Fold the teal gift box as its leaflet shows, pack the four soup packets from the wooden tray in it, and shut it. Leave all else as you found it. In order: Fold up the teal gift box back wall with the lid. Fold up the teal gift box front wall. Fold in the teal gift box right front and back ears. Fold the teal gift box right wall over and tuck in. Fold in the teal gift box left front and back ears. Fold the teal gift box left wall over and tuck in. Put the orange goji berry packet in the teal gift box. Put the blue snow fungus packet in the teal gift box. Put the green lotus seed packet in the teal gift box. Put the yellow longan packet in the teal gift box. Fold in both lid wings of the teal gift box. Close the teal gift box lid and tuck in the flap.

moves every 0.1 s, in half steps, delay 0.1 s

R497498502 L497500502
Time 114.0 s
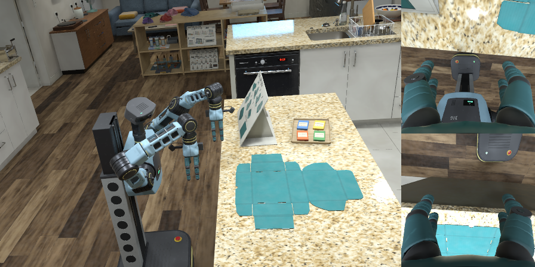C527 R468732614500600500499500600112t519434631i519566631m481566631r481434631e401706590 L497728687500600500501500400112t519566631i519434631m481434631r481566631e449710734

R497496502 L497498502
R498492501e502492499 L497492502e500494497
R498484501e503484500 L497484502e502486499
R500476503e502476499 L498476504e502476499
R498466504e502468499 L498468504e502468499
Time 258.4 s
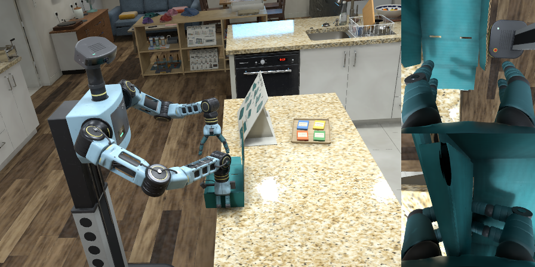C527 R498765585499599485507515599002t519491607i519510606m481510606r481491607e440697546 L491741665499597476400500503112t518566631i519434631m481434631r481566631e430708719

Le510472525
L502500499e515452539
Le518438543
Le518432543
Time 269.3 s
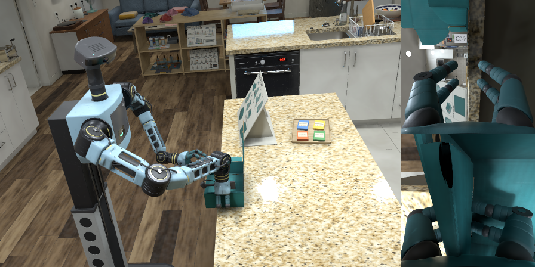C527 R498765585499599484507516599002t519491607i519510606m481509606r481491607e440697546 L476764678595500468500600500034t519525631i519475631m481475631r481525631e397706737

hold
L519500499t500497500i500504500m500503500r500497500
L535500498500502500500t500496500i500505500m500504500r500495500
L549500497i500505500m500504500
L554500497i500504499m500504499r500496499
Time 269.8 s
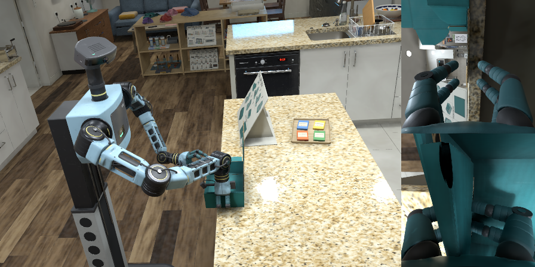C527 R498765585499599484507516599002t519491607i519510606m481509606r481491607e440697546 L479764678595500468500600500028t519522631i519478631m481477631r481522631e399707736

L555500495500502500500t500489497i500517494m500517495r500484495
L551500496t500497500i500505499m500505499r500495499
L538500498t500489496i500517493m500517494r500483494
Lt500499502i500499503m500499503r500501503
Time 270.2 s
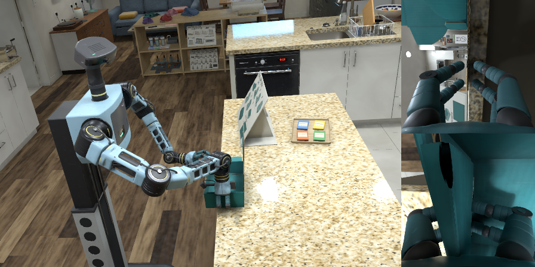C527 R498765585499599484507516599002t519491607i519510606m481509606r481491607e440697546 L488764677594499467501600500011t519516630i519488628m481487628r481513629e402708734

Li500499503m500499503r500501503
Lt500501503i500492504m500492504r500508504
Lt500497501
Lt500495500r500504500
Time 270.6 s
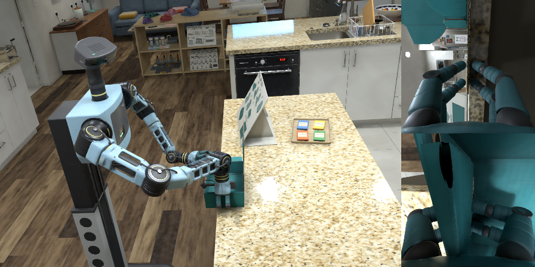C527 R498765585499599484507516599002t519491607i519510606m481509606r481491607e440697546 L489764678594500467500600500011t519514631i519487631m481486631r481514631e402708734

Lt500494500m500498500
Lt500494500
Lt500495500
Lt500490495i500517493m500518493r500483494
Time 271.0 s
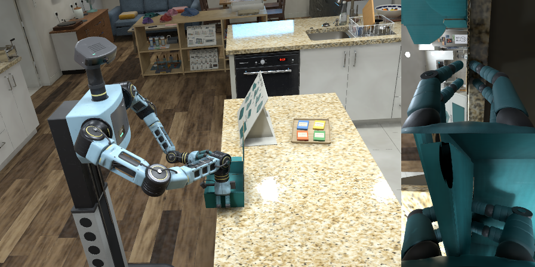C527 R498765585499599484507516599002t519491607i519510606m481509606r481491607e440697546 L489764677594500467500600500007t519507631i519484631m481484631r481516631e402708734

Lt500481488i500533482m500533482r500467483
Lt500475480i500541469m500541469r500459470
Li500536473m500533475r500469476
L499498498504500499500t499476482m500532476r500470477
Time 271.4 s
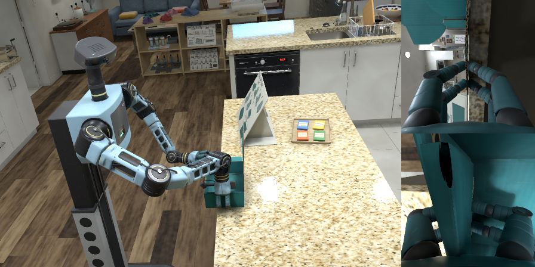C527 R498765585499599484507516599002t519491607i519510606m481509606r481491607e440697546 L489764677594500467500600500000t519503629i519491629m481493628r481505627e402708734

L500480497523500498500t499476483
L500460493544500496500
L499446488561500496500t500476483
L499440484567502495500
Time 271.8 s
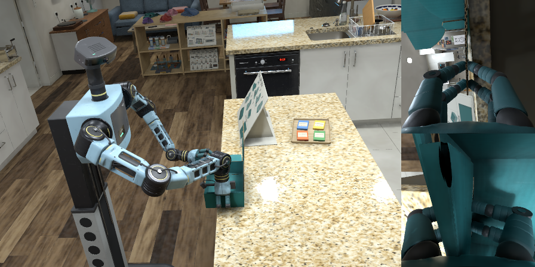C527 R498765585499599484507516599002t519491607i519510606m481509606r481491607e440697546 L489759677595505468502598519000t519504629i519491629m481493628r481505627e401705737

L498438477570502495500
L498440472571502494500
L498442465571502494500
L497446461571500494500
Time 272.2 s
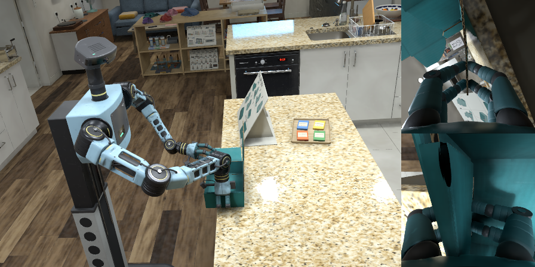C527 R498765585499599484507516599002t519491607i519510606m481509606r481491607e440697546 L489750674595514471505583556000t519504629i519491629m481493628r481505627e400700741

L496450456570500495500
L497454453571500497500e521504492
L496460449571502497500
L497464446573502496500
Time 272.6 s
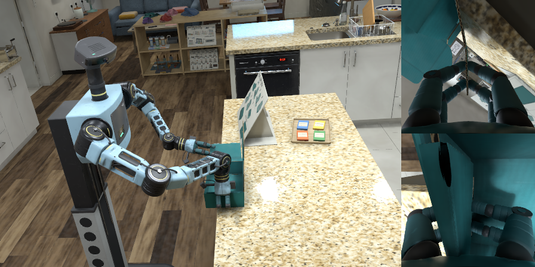C527 R498765585499599484507516599002t519491607i519510606m481509606r481491607e440697546 L488742668595521479507555584000t519504629i519491629m481493628r481505627e403699741

L496470442573500496500
L496474439573500496500
L497478436571500497500
L496484435571500497500
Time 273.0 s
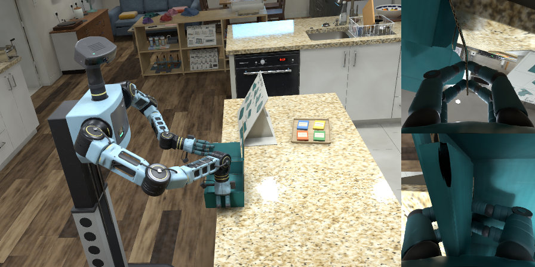C527 R498765585499599484507516599002t519491607i519510606m481509606r481491607e440697546 L488736659596525488508517598000t519504629i519491629m481493628r481505627e407706735

L496490435570500495500m500532477r500470476
L496498442570500495500
L499514474568500496500e529530455
L501530509565500496500e519508482
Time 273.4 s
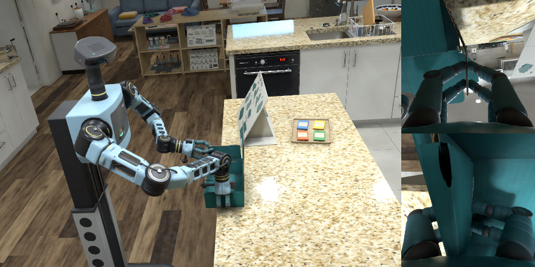C527 R498765585499599484507516599002t519491607i519510606m481509606r481491607e440697546 L487735651597525498508478597000t519504629i519492629m481493628r481505627e412714725

L504548534564500497500
L504556541558500496500t500476484i500534474
L502546528542498497500
L502528513523498498500
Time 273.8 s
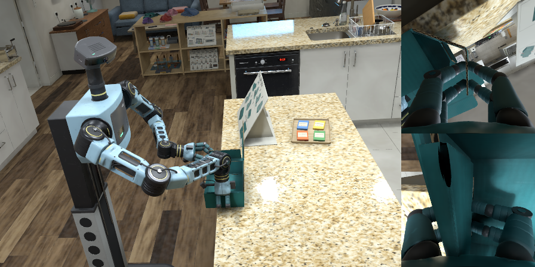C527 R498765585499599484507516599002t519491607i519510606m481509606r481491607e440697546 L488742657597522505507447585000t519504629i519492629m481493628r481505627e413713725

hold
hold
Lt500476483m500531478r500469475
L501500502
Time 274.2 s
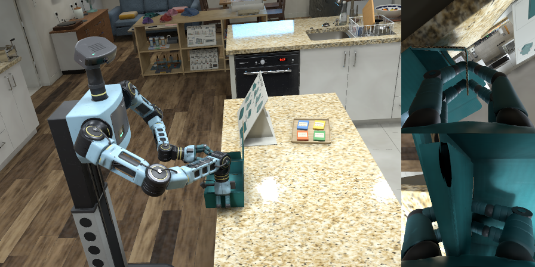C527 R498765585499599484507516599002t519491607i519510606m481509606r481491607e440697546 L488743657597521507506444583000t519504629i519492629m481493628r481505627e413714725

hold
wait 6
L502500513470500502500
L502500528437500505500
L503500539413500508500
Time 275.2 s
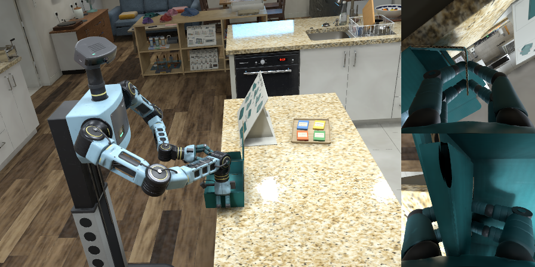C527 R498765585499599484507516599002t519491607i519510606m481509606r481491607e440697546 L488743658597522505507451587000t519504629i519491629m481493628r481505627e412712727

L503504542404500509500
L504506541401500508500
L503508539405500508500t500482489i500528482m500524485r500475482e477448550
L502508528433500505500t500493497i500510495m500509496r500491495
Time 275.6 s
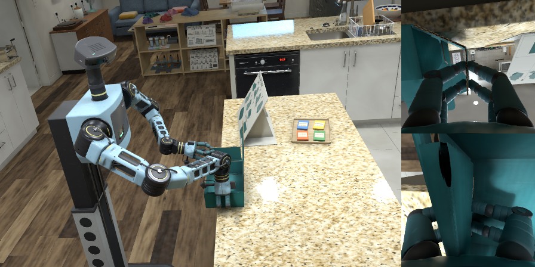C527 R498765585499599484507516599002t519491607i519510606m481509606r481491607e440697546 L488743665596525492508503600000t519504629i519492629m481493628r481505627e407704737

L502506513462500505500t500501500i500499500m500499500r500501500
Lt500503500i500497500m500497500r500503500
Lt500504500i500495500m500495500r500505500
L502500499500500500500t500517501i500484501m500484501r500517502
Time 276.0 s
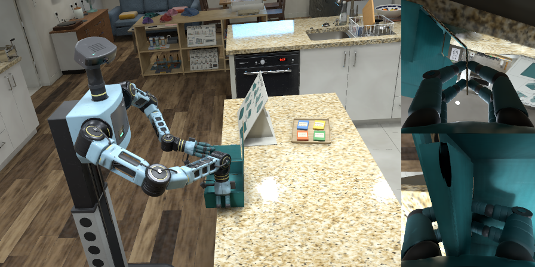C527 R498765585499599484507516599002t519491607i519510606m481509606r481491607e440697546 L488744667596525486508526596002t519507629i519489629m481490629r481508628e406701739

Lt500519501i500486502m500485502r500518503
Lt500514501i500491501m500490501r500514502
Lt500505501i500497501m500496501r500505502
Lr500501501
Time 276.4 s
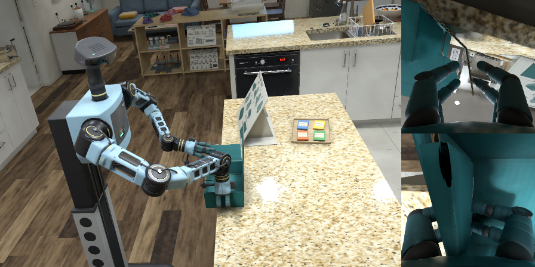C527 R498765585499599484507516599002t519491607i519510606m481509606r481491607e440697546 L488744667596525486508526596032t519524631i519477631m481477630r481524630e406701739

L497500500
L476500500
L453500506
L442500519506500501500
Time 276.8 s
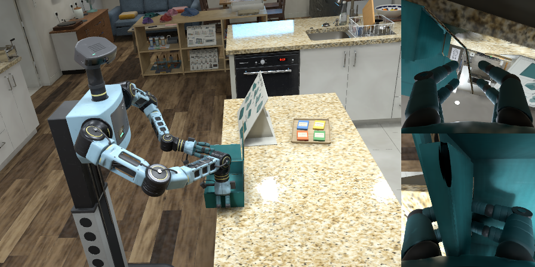C527 R498765585499599484507516599002t519491607i519510606m481509606r481491607e440697546 L485744668596525486508526596032t519524631i519476631m481476631r481524631e405700740

L448500534513500501500
L468496559524502503500
L487494580532502507500t499506500i500494500m500494500r500506500
L505496591536504516500t499518500i500482500m500482500r500518500
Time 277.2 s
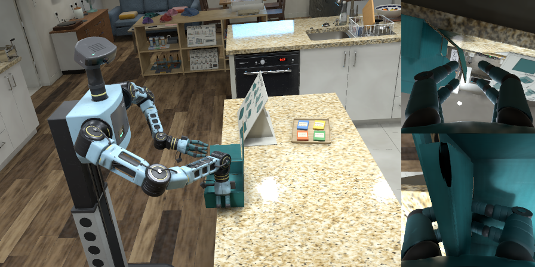C527 R498765585499599484507516599002t519491607i519510606m481509606r481491607e440697546 L478744676595528488508516598034t519525631i519475631m481475631r481525631e402692745

L518498592531506527500t500521500i500479500m500479500r500521500
L525500580523508540500
L527504567513508554500
L528504554506508561500
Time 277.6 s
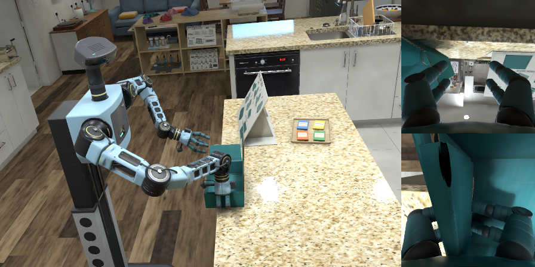C527 R498765585499599484507516599002t519491607i519510606m481509606r481491607e440697546 L482745690587548490511502599073t519545631i519456631m481456631r481544631e402676750

L532504546501508568500t500505500i500493500m500493500r500507500
L536504541498506567500t500517500i500482500m500482500r500518500
L543504533497504568500t500517500i500480500m500480500r500520500
L550506526497504568500t500515500
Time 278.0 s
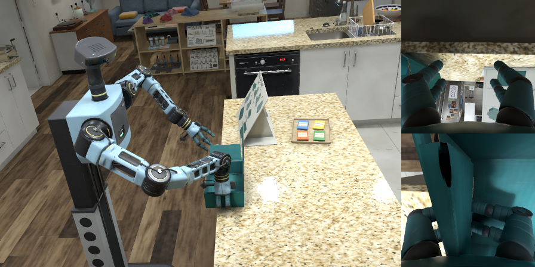C527 R498765585499599484507516599002t519491607i519510606m481509606r481491607e440697546 L487746698564576488512505599102t519560632i519442632m481442631r481559632e403669751

L554510518498504570500t500506499
L558512513496506571500
L558514510497506573500
L560516509499504572500
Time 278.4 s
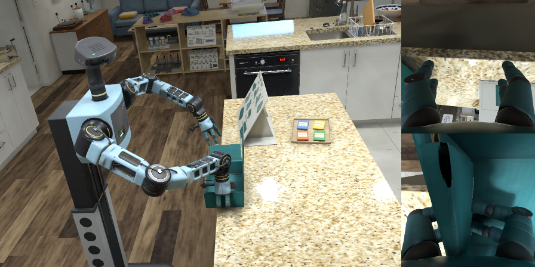C527 R498765585499599484507516599002t519491607i519510606m481509606r481491607e440697546 L496749702530594487510511599112t519565631i519434631m481434631r481566631e414682746

L556516507499504569500
L541510503500502549500
hold
L506502498502500510500
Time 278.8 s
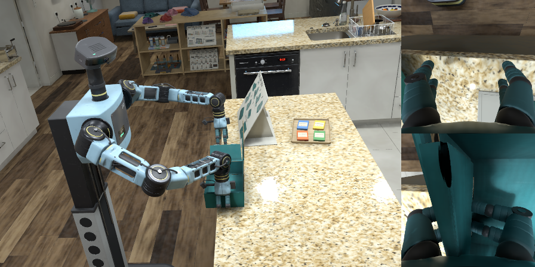C527 R498765585499599484507516599002t519491607i519510606m481509606r481491607e440697546 L503751703500599485508515598112t519566631i519434631m481434631r481566631e430690734

hold
hold
hold
hold
hold
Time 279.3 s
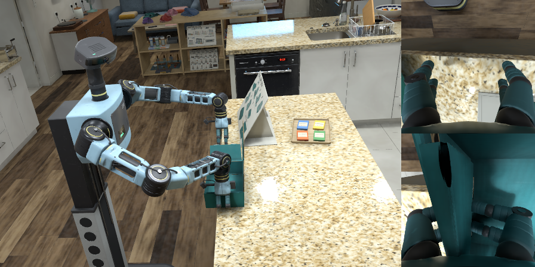C527 R498765585499599484507516599002t519491607i519510606m481509606r481491607e440697546 L503751703499599486508514599112t519566631i519434631m481434631r481566631e431691733

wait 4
L499500498
hold
hold
L502500486497500500500t500497501i500503501m500504501r500496501
L506500474494500502500t500491503i500513504m500513504r500487504
L509500464491500501500t500496502i500505502m500505502r500495502
L510500461488500501500t500488503i500519504m500519504r500481504
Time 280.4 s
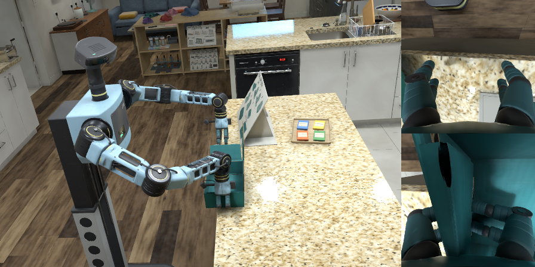C527 R498765585499599484507516599002t519491607i519510606m481509606r481491607e440697546 L503751701499599484508516598105t519561633i519440633m481440633r481560633e431691732

L510498461490500500500t500500498i500498497m500499497r500502497
L509498460488500501500i500497497m500497497r500503497
L509500460488500501500t500503497i500494496m500494496r500506496
L510500461488498501500t500498499i500500498m500500498r500500498
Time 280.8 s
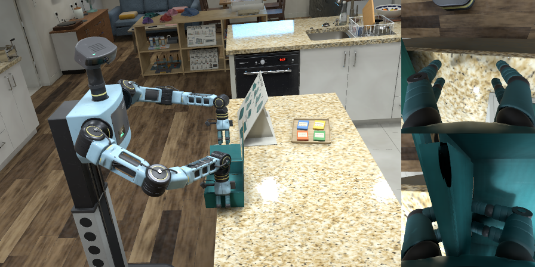C527 R498765585499599484507516599002t519491607i519510606m481509606r481491607e440697546 L505751695498598478508522597100t519558632i519442632m481443632r481558632e433693730

L509500460488500501500t500496499i500503499m500504499r500497499
L507496461488500501500t500495500i500504500m500505500r500496500e510500490
L504494463488500501500t500495500i500505500m500505500r500495500
L500494466488500501500t500494500i500505500m500506500r500495500
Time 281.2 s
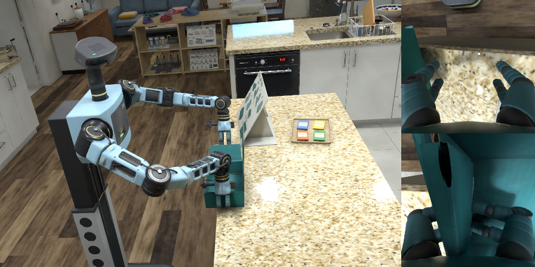C527 R498765585499599484507516599002t519491607i519510606m481509606r481491607e440697546 L506750689498596471508529596093t519554631i519445631m481446631r481555631e435693728

L499492467488500501500t500495500i500505500r500495500
L499492467488500501500t500495500i500505500m500506500r500495500
L499492467488500501500t500496500i500505500r500495500
L498492465488500501500t500495498i500505500m500506499r500495500
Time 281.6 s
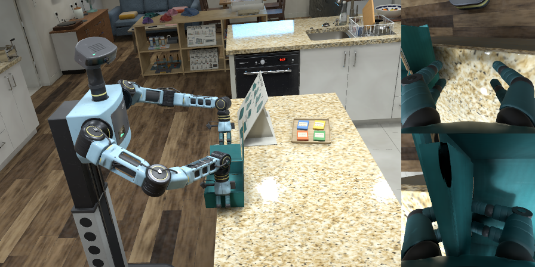C527 R498765585499599484507516599002t519491607i519510606m481509606r481491607e440697546 L506749683497594466507535594081t519548631i519450631m481452631r481550631e435694727

L498492465488500501500t500496498i500505499m500505498r500495499
L496492463488500501500t500495494i500505497m500506494r500495497
L498490455486500500500i500506494m500504494r500495494
L497490446484500501500t500492499i500512501m500511499r500488501
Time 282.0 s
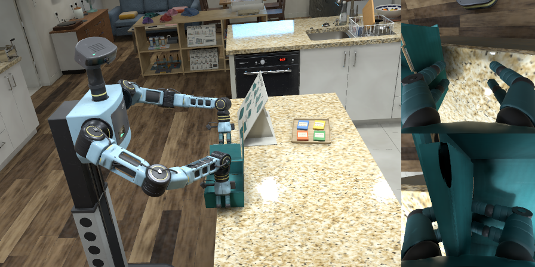C527 R498765585499599484507516599002t519491607i519510606m481509606r481491607e440697546 L505748678497591459507541591069t519542627i519457630m481459628r481544630e435695726

L497490436481500501500t500484497i500526496m500524495r500473497
L496490432480500502500t500481495i500529494m500528492r500470494
L494490426480500502500t500479491i500534486m500531486r500466487
L494490421480500502500t500484492i500526486m500524487r500474486
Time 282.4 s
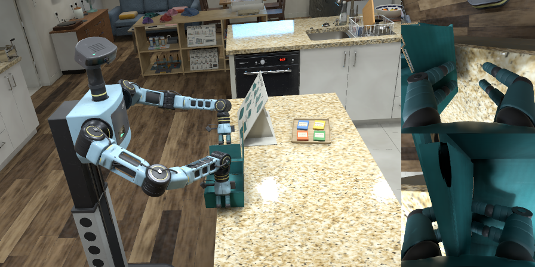C527 R498765585499599484507516599002t519491607i519510606m481509606r481491607e440697546 L504746667496587450507550586027t519524622i519482625m481482622r481518626e436697723

L493490420481500501500t500515498i500477497m500476499r500524497
L494492421484500501500i500469501m500463502r500528500
L495496430m500459500r500529499
L496502439i500482498m500476498r500514498
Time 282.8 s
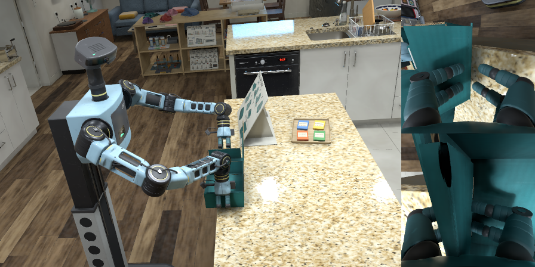C527 R498765585499599484507516599002t519491607i519510606m481509606r481491607e440697546 L503744655496581442506558581042t519532619i519474620m481470619r481527621e437700719

L498508445502500499500i500489498m500487498
L498510448506500498500i500491499m500497500
L497516451520500498500i500496500m500498500
L497522453535500498500i500500499m500500499
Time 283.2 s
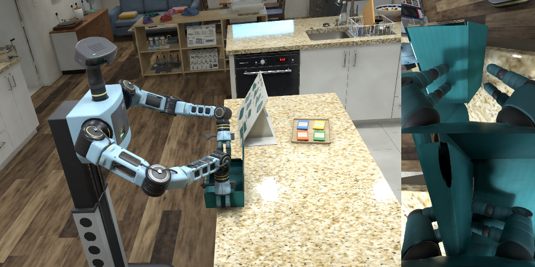C527 R498765585499599484507516599002t519491607i519510606m481509606r481491607e440697546 L503745646496582442506558581057t519536619i519463619m481463619r481536619e440701715

L498532465545500498500t500497499i500506499m500506499r500495499
L498538477548500496500t500492498i500514497m500513497r500487497
L499544491544500496500t500484495i500523492m500523492r500477492
L501548502539500497500t500484493i500524489m500524489r500476489
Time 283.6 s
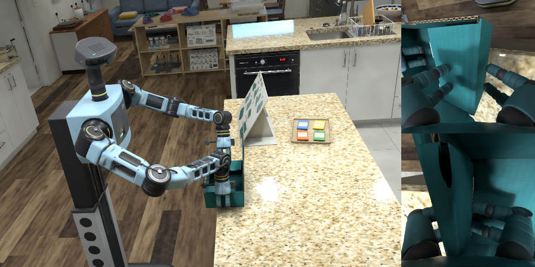C527 R498765585499599484507516599002t519491607i519510606m481509606r481491607e440697546 L502750641497593463507537592045t519531618i519470617m481470617r481529618e445700708

L501548509537500496500t500492496i500513494m500513494r500487494
L501548512539500497500t500497497i500505497m500505497r500493496
R497518500498500501500 L501544512539500497500t500502500i500499500m500499500r500499501
L501536516538500498500t500503500i500497501m500497501r500502501
